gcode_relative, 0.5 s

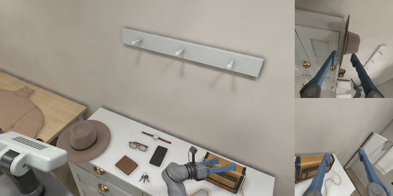R 664 -374 335, 86 -49 -14, -31 -72 62, 100. L 223 516 4, 99 -13 2, -2 0 100, 51. Camera -10 -525 1201, 58 52 -63, 67 -74 0

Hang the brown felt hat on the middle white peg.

T2 G91 G1 X31.5 Y-2.7 Z-0.3
